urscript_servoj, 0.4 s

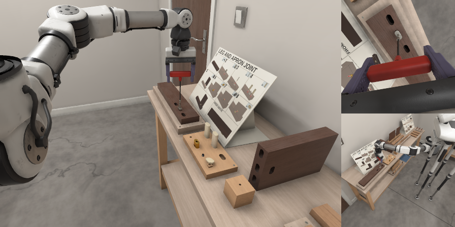R joints -56 107 100 69 71 87 -60, 822 232 200, 1 0 -100, -75 66 0, 83. Torso joints 649. Base. Camera 274 -323 507, 57 64 -52, 74 -67 -2
servoj([-0.9812, 1.8686, 1.7408, 1.2105, 1.2368, 1.5178, -1.0459])
rq_move(62)
set_torso([0.649])
set_base([0.000, 0.000, 0.0000])

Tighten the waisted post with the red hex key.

servoj([-0.9832, 1.8729, 1.7316, 1.2024, 1.2253, 1.5253, -1.0387])
rq_move(94)
set_base([0.000, 0.000, 0.0001])
